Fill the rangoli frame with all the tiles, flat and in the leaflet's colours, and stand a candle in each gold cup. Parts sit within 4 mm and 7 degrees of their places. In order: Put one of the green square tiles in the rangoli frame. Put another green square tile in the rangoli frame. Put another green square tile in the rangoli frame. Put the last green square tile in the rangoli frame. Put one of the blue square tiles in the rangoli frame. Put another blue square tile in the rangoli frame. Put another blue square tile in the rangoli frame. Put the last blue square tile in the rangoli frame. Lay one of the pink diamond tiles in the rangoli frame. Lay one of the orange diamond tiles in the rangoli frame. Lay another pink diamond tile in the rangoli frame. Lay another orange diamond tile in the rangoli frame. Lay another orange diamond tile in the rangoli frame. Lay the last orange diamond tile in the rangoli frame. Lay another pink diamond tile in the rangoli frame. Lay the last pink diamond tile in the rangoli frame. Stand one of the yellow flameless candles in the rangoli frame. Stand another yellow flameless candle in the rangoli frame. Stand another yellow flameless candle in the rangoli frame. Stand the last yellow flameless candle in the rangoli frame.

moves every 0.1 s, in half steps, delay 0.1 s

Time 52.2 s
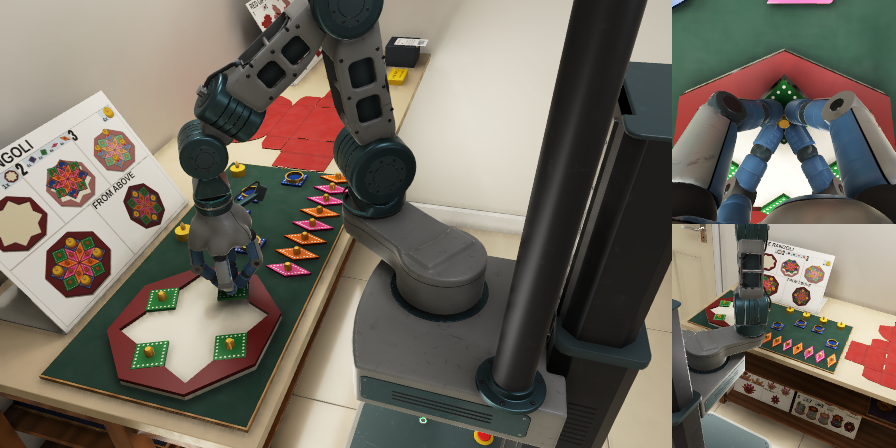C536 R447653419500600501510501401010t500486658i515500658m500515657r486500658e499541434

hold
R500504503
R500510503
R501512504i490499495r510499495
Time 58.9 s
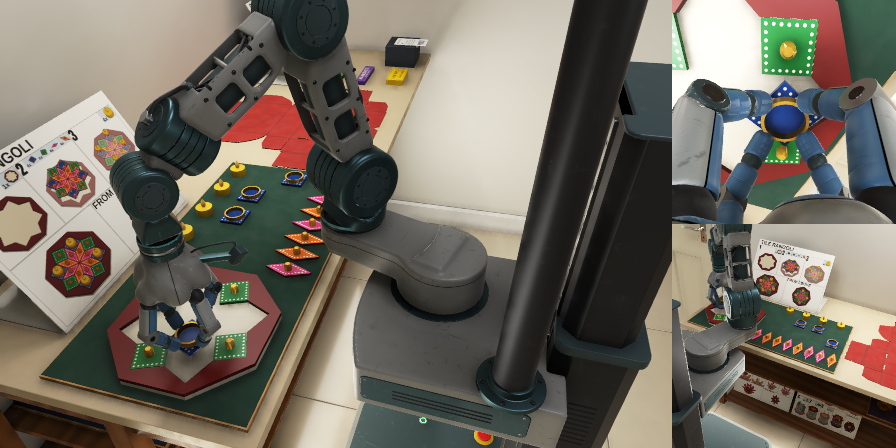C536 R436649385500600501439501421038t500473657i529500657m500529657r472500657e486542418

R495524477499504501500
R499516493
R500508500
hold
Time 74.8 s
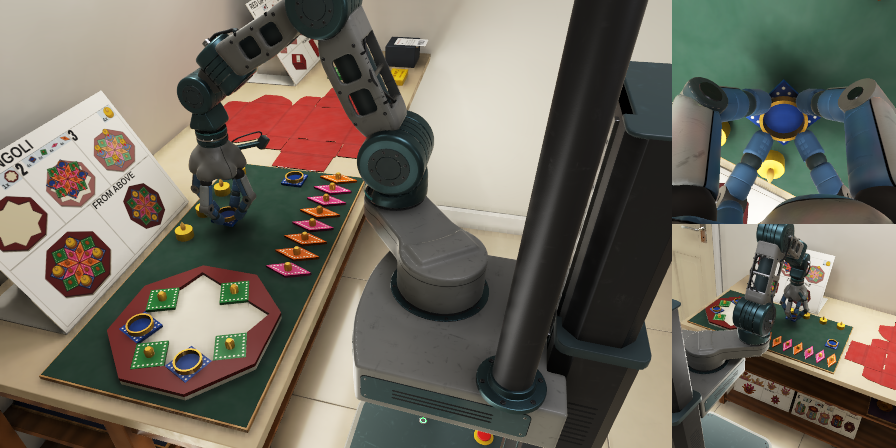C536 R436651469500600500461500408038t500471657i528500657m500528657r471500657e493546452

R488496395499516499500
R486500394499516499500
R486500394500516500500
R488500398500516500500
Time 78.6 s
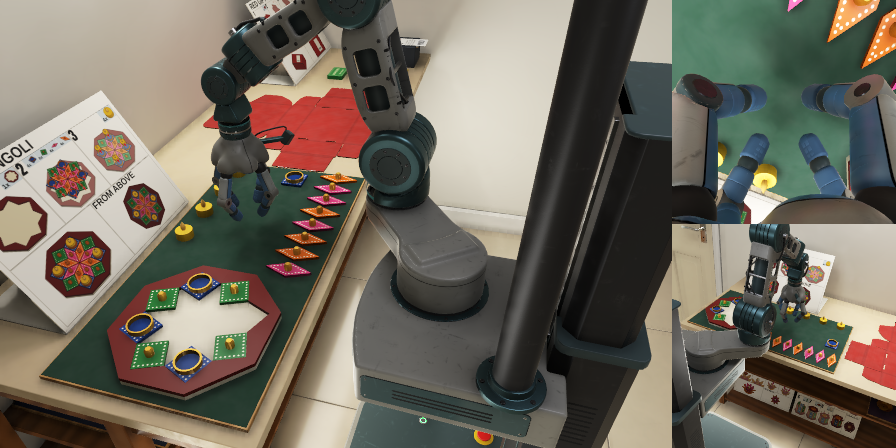C536 R450647475500600500454500411049t500466657i534500658m500534658r466500658e506543453

R545500607500488500500t500499501
R542500607500488500500
R542500607503490500500
R543500605503490500500
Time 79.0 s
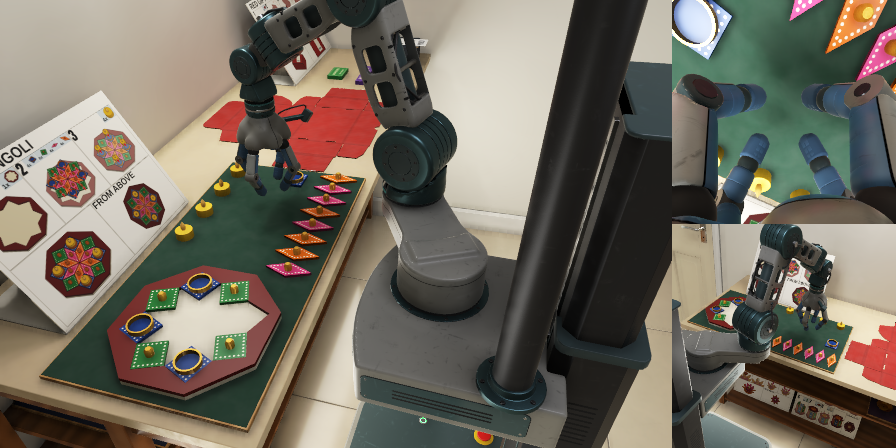C536 R458647495500600499461499408050t500465658i534500658m500534658r466500658e509545460

R537504593501488501500
R530510577500490500500
R523514553501492499500
R514514531503494500500
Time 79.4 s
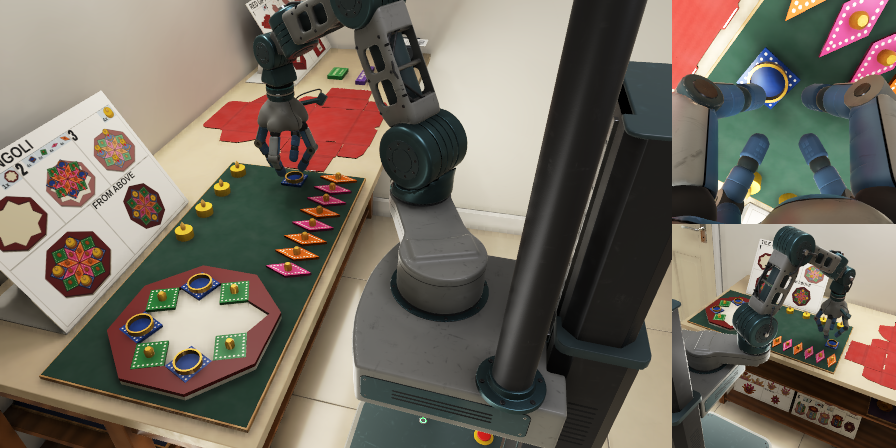C536 R467648516500600499469499405050t500465658i534500658m500534658r466500658e510549471

R505508514
hold
hold
hold
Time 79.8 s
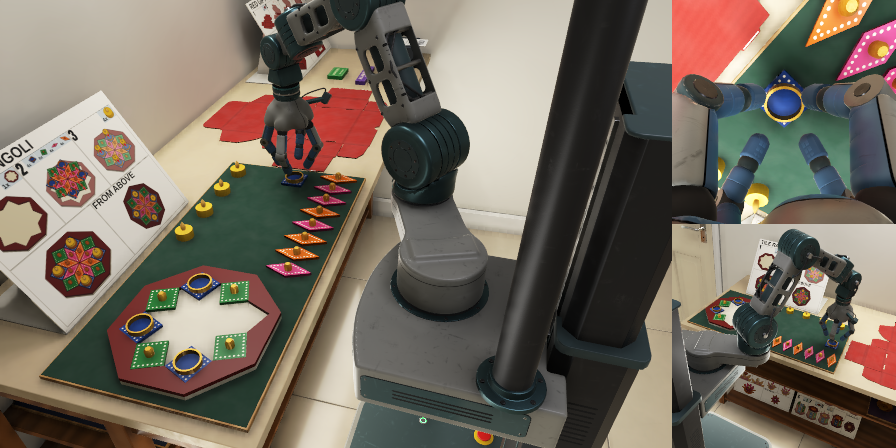C536 R468650519500600500471500404050t500465658i534500658m500534658r466500658e510550472

hold
hold
R500500497
hold
hold
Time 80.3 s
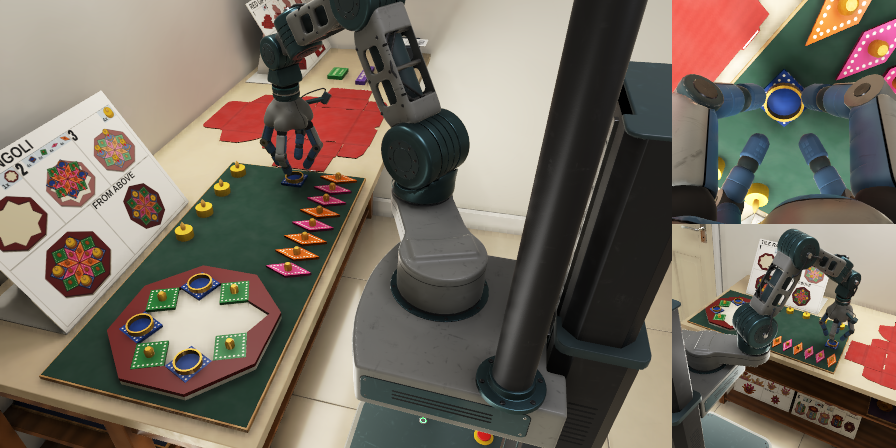C536 R468650519500600500471500404050t500465658i534500658m500534658r466500658e510549472

hold
R500512500
R500526500
R499534501
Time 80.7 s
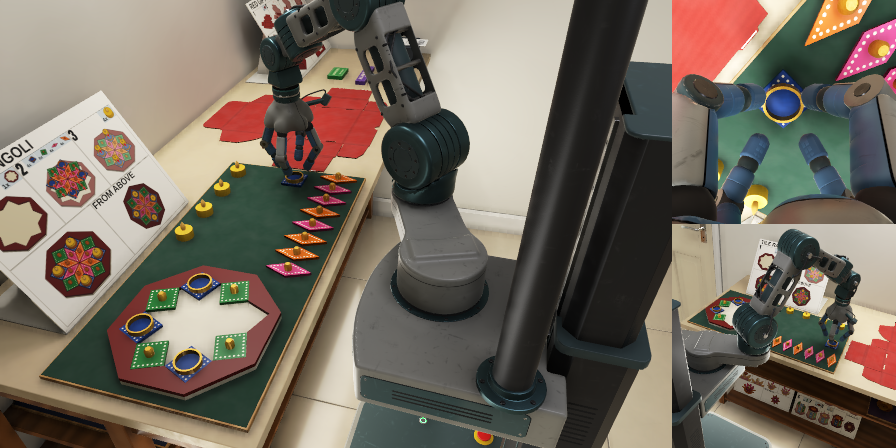C536 R468653519500600500471500404050t500465658i534500658m500534658r466500658e509550472

R499532501
R500526500
R500518500
R500510500
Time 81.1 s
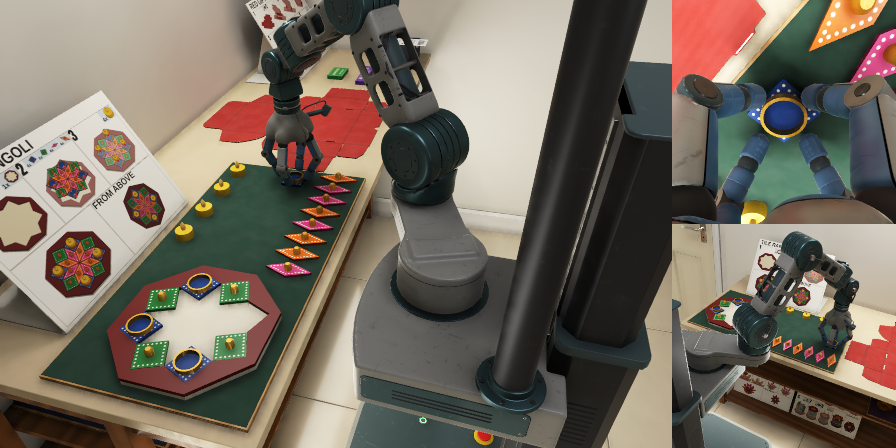C536 R468658519500600500471500404050t500465658i534500658m500534658r466500658e507552474

hold
hold
hold
Rt500506500i494500500m500495500r505500500
hold
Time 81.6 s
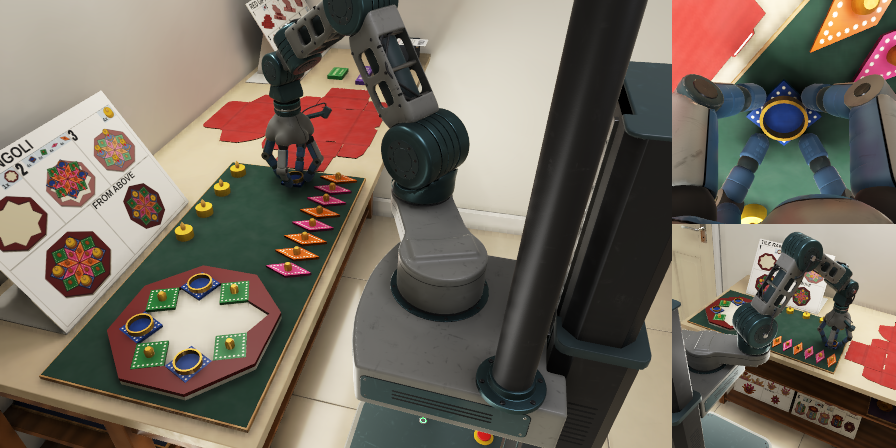C536 R468659519500600500471500404048t500467658i533500658m500533658r467500658e507552475

Rt500506500i494500500m500495500r505500500
Rt500507500i494500500m500495500r505500500
Rt500503499i496500499m500497499r503500499
Rt500506497i491500496m500492497r508500497
Rt500509495i486500493m500486494r513500494
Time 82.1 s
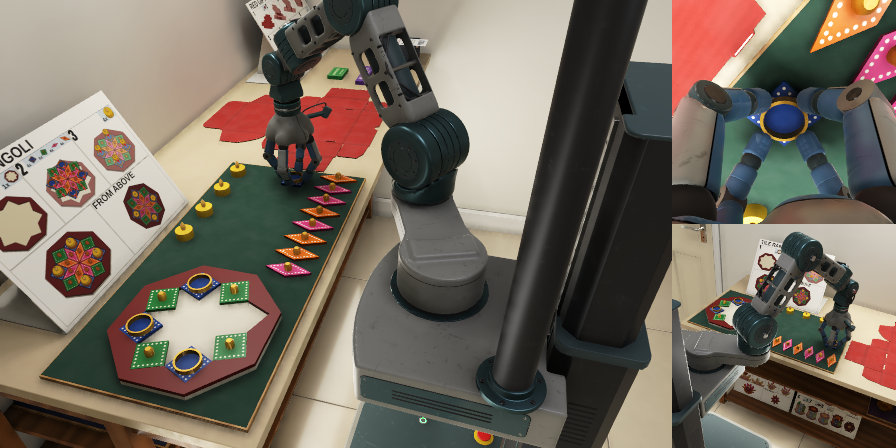C536 R468659519500600500471500404040t500471659i529500659m500530658r470500658e507552475

Rt500510495i485500493m500485494r514500494
R500494494t500509496
R499482484500502500500
R495468466500506500500
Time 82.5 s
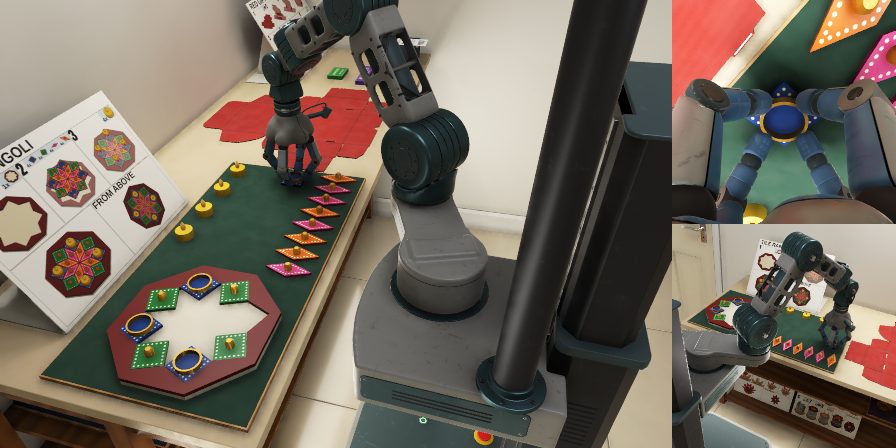C536 R468658519500600500471500404038t500472657i528500657m500529657r471500657e507552474

R491458445500508500500
R491458422499508499500
R487468404499510499500
R485482392499510499500
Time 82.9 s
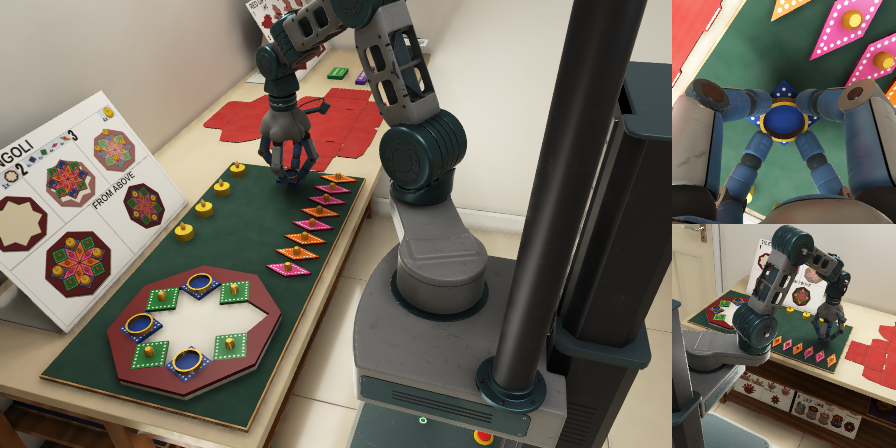C536 R466650505500600501465501406038t500472657i528500657m500529657r471500657e512545462

R486494388500510500500
R486500388499510501500
R486500388497510500500
R486500388499510499500e513492465
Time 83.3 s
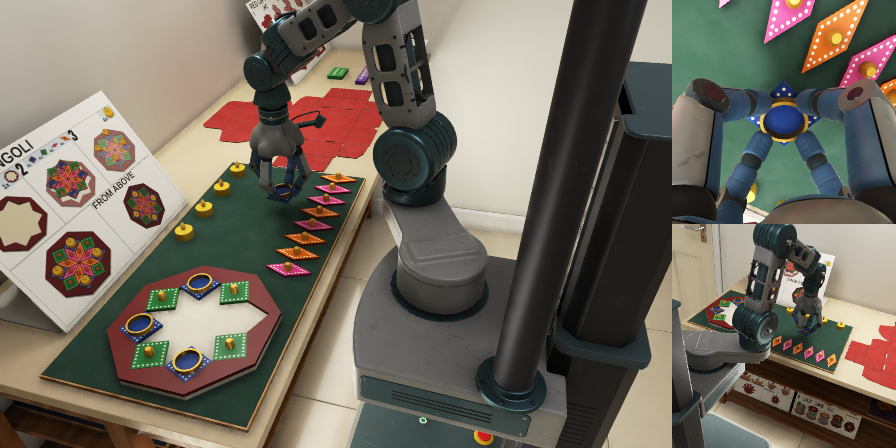C536 R464648482499600501458501409038t500472657i528500657m500529657r471500657e515541451

R486500388499510499500
R486500388497508500500
R484500388497508500500
R485500389499510499500e499500484
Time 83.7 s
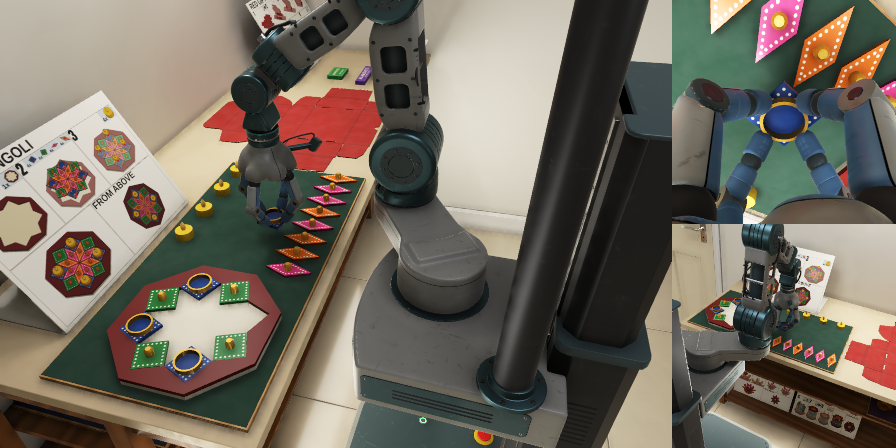C536 R461648461500600501453501412038t500472657i528500657m500529657r471500657e517540446

R486500388499510499500e493502490
R486500388497510500500e486500488
R486500388497510500500e478500485
R485500389497510500500
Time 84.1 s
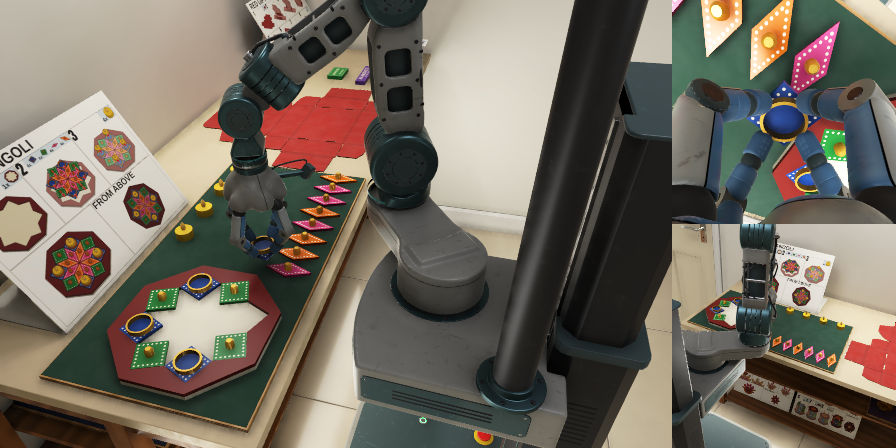C536 R458648435500600501445501416038t500472657i528500657m500529657r471500657e514540442

R486500391499510501500
R486506397500508500500
R489516411499508499500
R491524433497508500500
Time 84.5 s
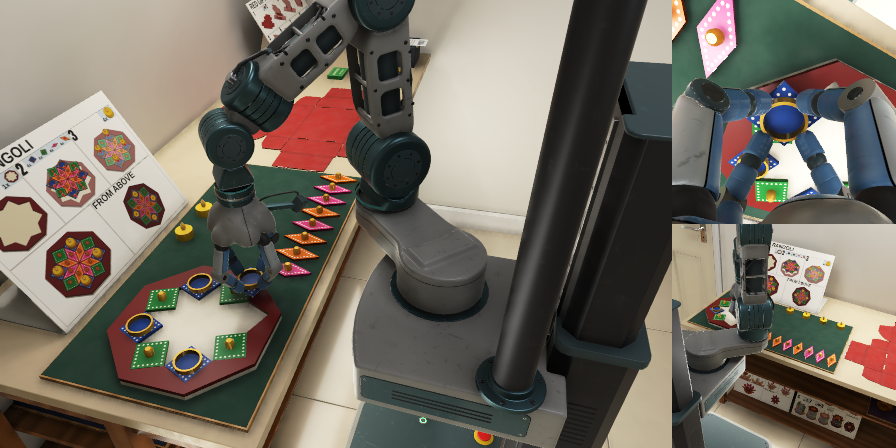C536 R456649415500600501440501420038t500472657i528500657m500529657r471500657e508540437

R494524456499506501500
R498518477499504501500
hold
R500502500
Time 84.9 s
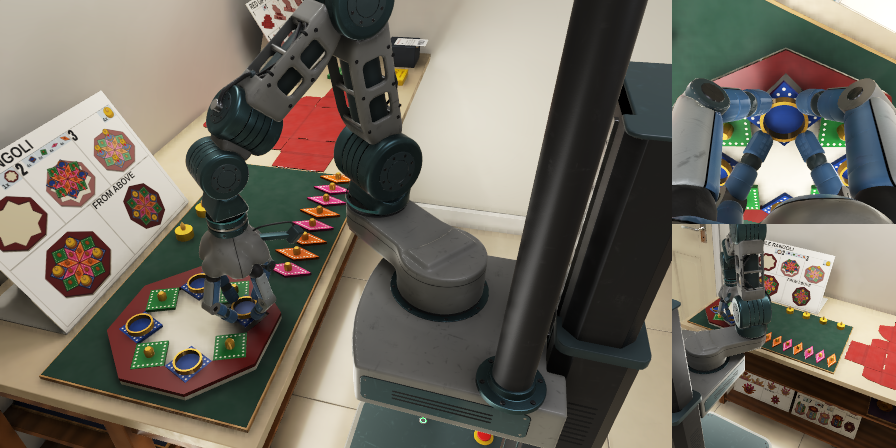C536 R454654404500600500437500423038t500472657i528500657m500529657r471500657e501541432

hold
hold
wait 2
Rt500508497i486501494m500485493r514501494
hold
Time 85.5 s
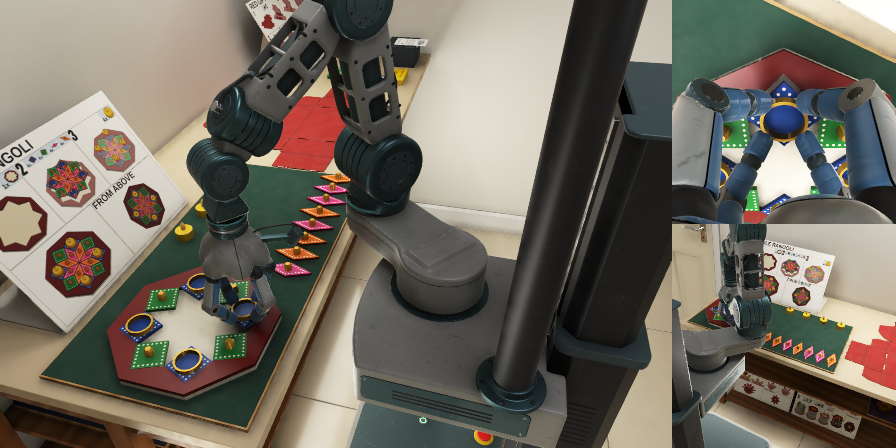C536 R454654404500600500436500423038t500472657i528500657m500529657r471500657e501541432

hold
R501504501
R501508501
R504510501
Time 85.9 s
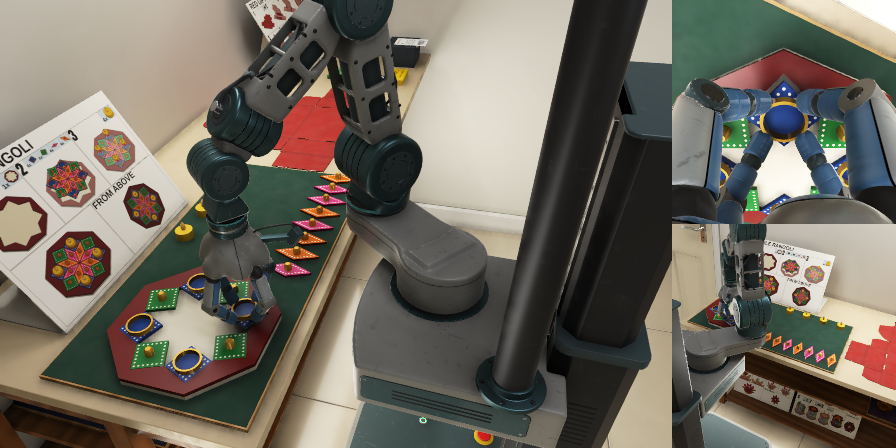C536 R455655404500600500436500423038t500472657i528500657m500529657r471500657e500541432

R506508500
R506504500
hold
hold
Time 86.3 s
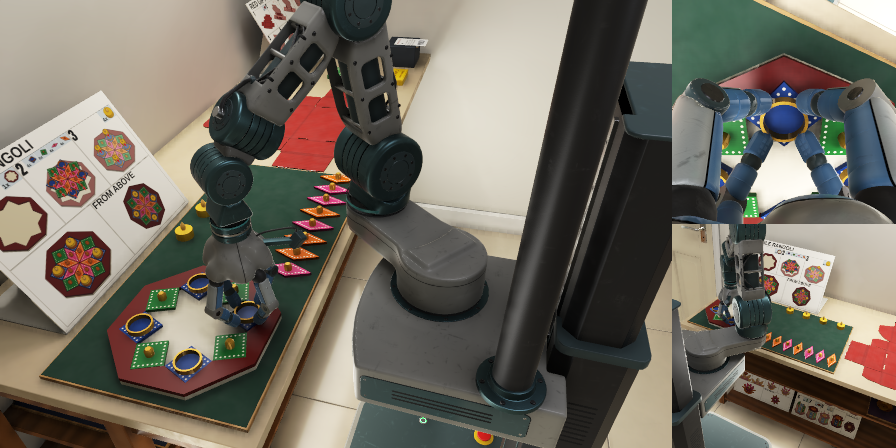C536 R455656404500600500436500423038t500472657i528500657m500529657r471500657e500541432

Rt500506498i489501496m500489496r510501496
R501502501t500502500i496500499m500496499r504500499
Rt500499500i501500500m500501500r499500500
R500500500t500497500i503500500m500503500r497500500
R500488500t500495500i504500500m500504500r496500500
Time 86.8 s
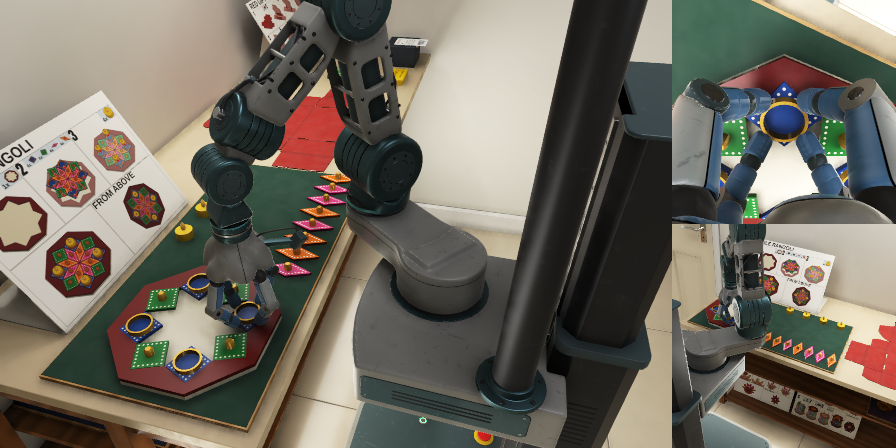C536 R455656404500600500436500423041t500471658i529500658m500531657r470500658e500541431

R500476500t500496500
R500466500i503500500
R500464500t500499500
R500476500t500499500r499500500
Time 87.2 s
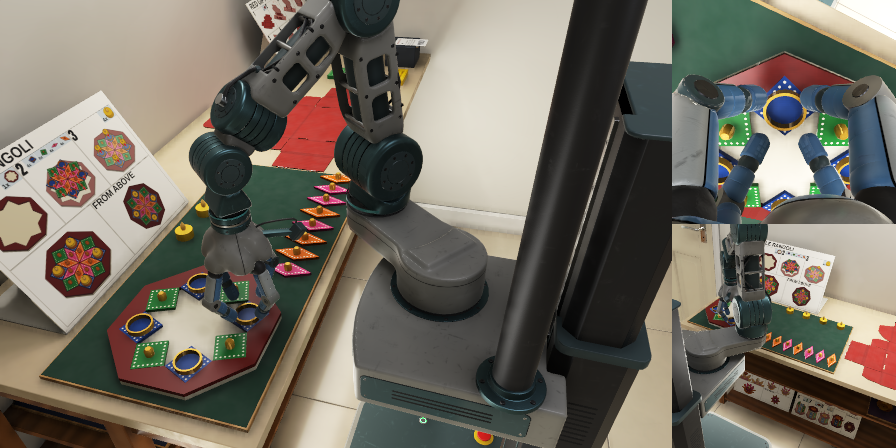C536 R456651404500600500436500423048t500466657i533500658m500534657r467500658e503540433

Ri501500500
hold
hold
hold
R504492510500494500500t500506500i493500500m500494500r506500500
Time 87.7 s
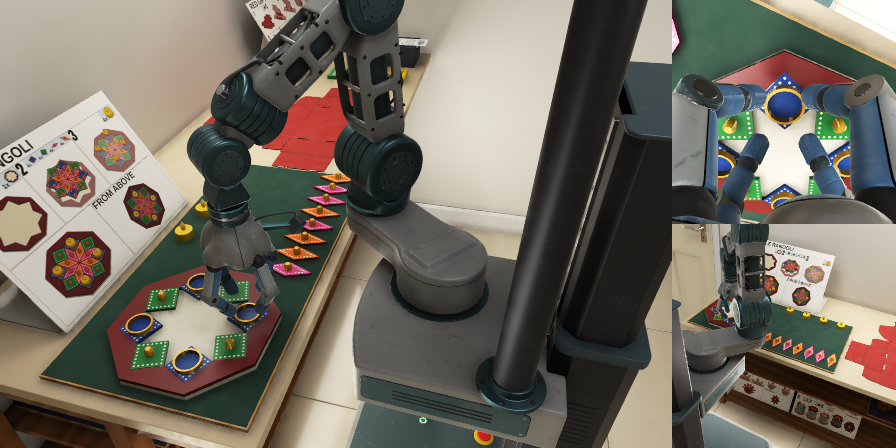C536 R456649404500600500436500423049t500466658i534500658m500534657r466500658e505540434

R510486521500488500500t500512500i487500500m500488500r512500500
R520484544500482500500t500512500i487500500m500488500r512500500
R530488566501476499500t500502499i496500499m500497499r503500499
R540494587500474500500t500505498i492500497m500492497r508500497
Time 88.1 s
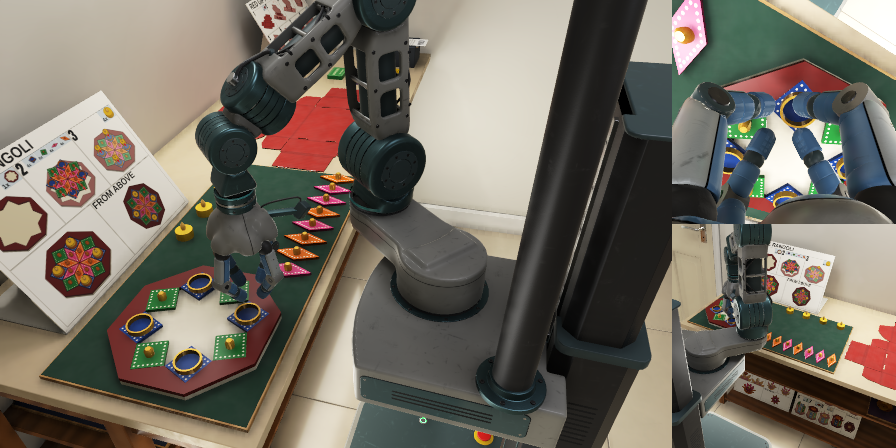C536 R459646413500600500447500415028t500477657i522500658m500523657r476500658e513540439

R545500598500472500500t500502499i497500499m500498499r502500499
R544508591501472499500t500506499i492500498m500493498r507500498
R537516576501474499500t500507498i490500496m500490496r510500496
R523520553501480499500t500507497i489500494m500489495r511500495
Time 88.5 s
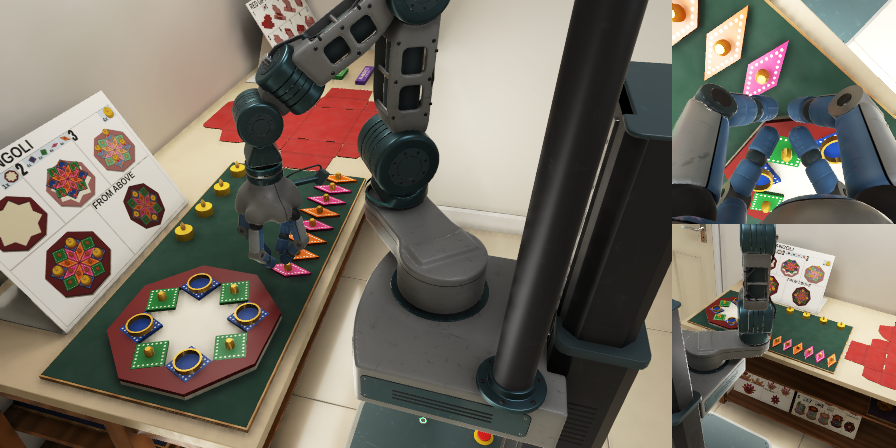C536 R468647432500600500465500406016t500482656i515500655m500517655r483500655e525540444

R515518533500486500500t500498502i504500503m500503503r497500503
R505512514500492500500t500497501i503500502m500504502r496500502
R501504504t500494503i508500504m500508504r492500504
Rt500498501m500503502r497500502
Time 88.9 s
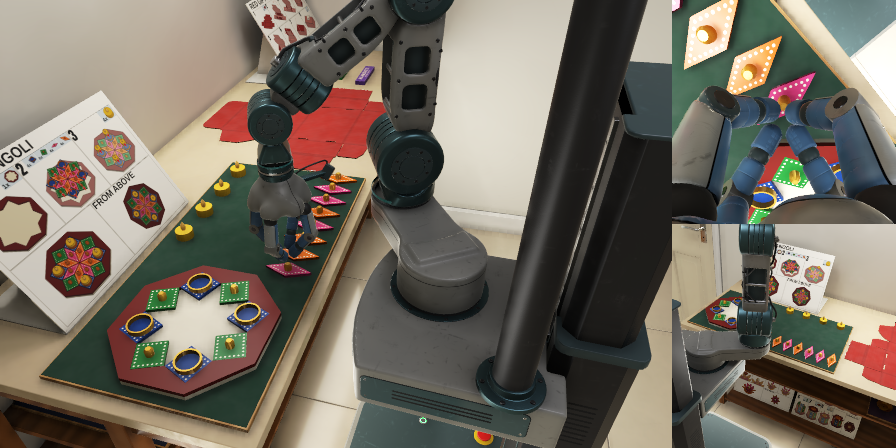C536 R470650436500600499471499404016t500482656i515500656m500517656r483500656e525540444

hold
hold
hold
R500510500
R500522500
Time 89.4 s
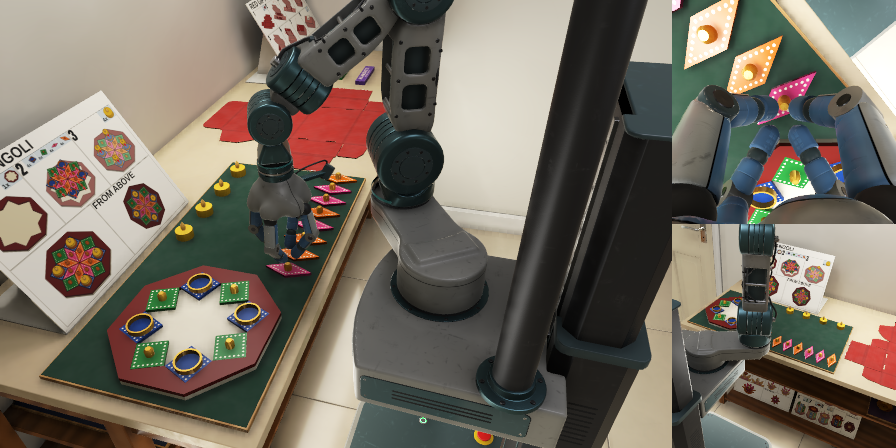C536 R470650436500600499471500404020t500480657i519500657m500519657r481500657e525540444

R500532500
R501534499
R500528500
R500518500501500501500
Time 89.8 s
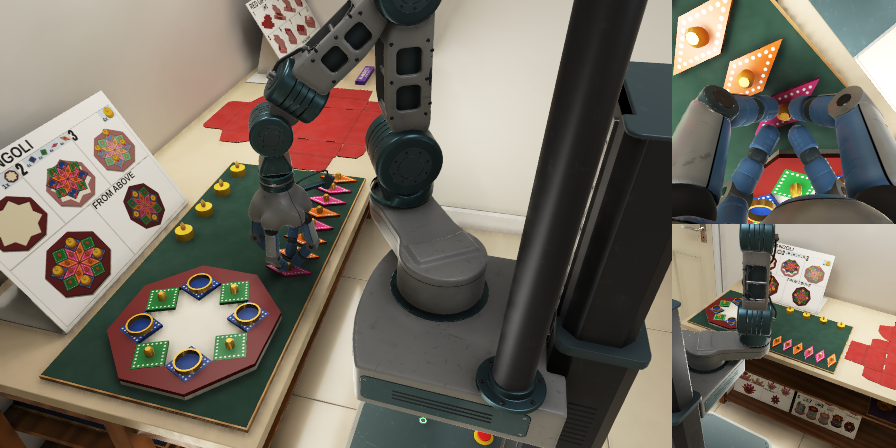C536 R470657436500600499471500404020t500480657i519500657m500519657r481500657e519540443

R500508500
hold
hold
Rt500504500i495500500m500495500r505500500
R500502500
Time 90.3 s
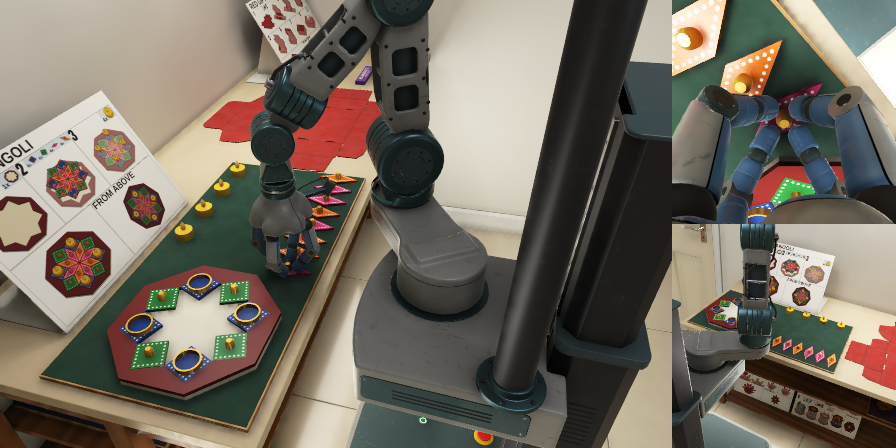C536 R470658436500600500471500404020t500480657i519500657m500519657r481500657e518540443

Rt500504500m500499500r505500500
Rt500499500i499500500m500501499r505500500
R501504501t500502499i497500498m500496498r503500498
Rt500505497i492500496m500491496r507500496
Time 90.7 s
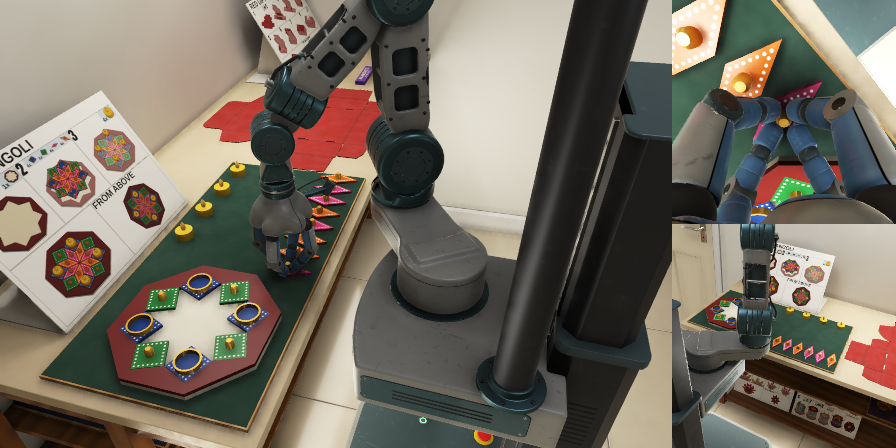C536 R470658436500600500471500404016t500483657i517500658m500517657r486500658e518540443

R500502500t500506497i490500495m500489496r509500495
R496490493500506500500m500492497e506504503
R488478481500514500500e511504503
R477462464500524500500e507504496
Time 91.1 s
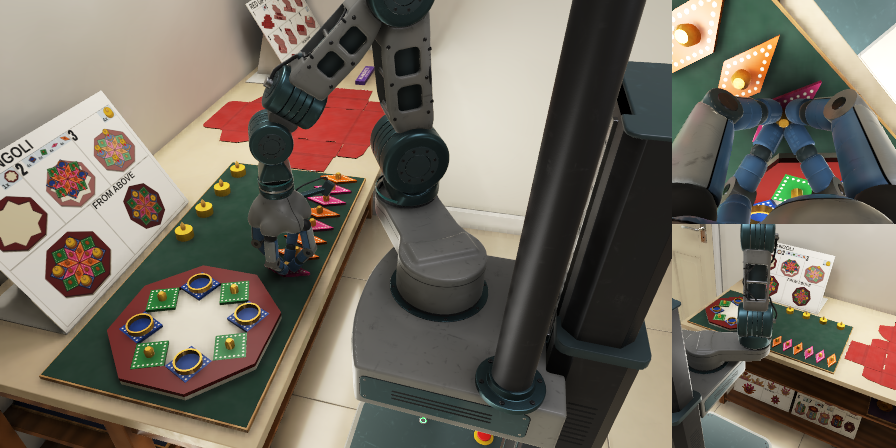C536 R469657435500600500468500405010t500484656i515500657m500514656r486500657e518540443

R460454447500532500500e494502491
R449462430500536500500
R442474420499536499500
R435488413499536499500
